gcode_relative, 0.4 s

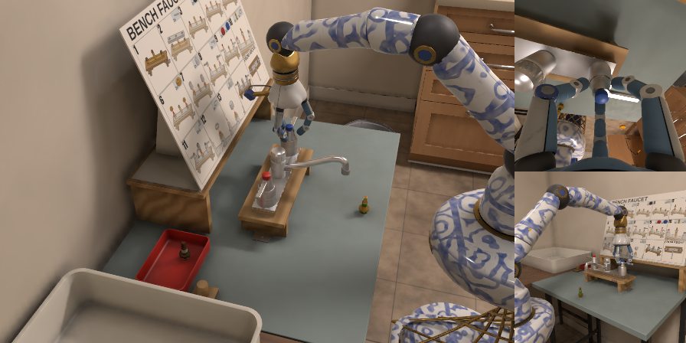R 581 -149 142, -7 -6 -100, -37 -93 8, 37, tips 0 -27 146, 24 13 146, -21 12 146. Base. Camera 463 954 871, 14 -78 -61, -99 -17 -2

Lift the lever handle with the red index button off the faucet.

G91 G1 X0.9 Y4.2 Z42.3 A0.1 B-1.0 C-8.7 S46.3
M100 (thumb) 0.0 2.4 0.1
M100 (index) -1.5 -1.2 0.0
M100 (middle) 0.0 1.2 0.1
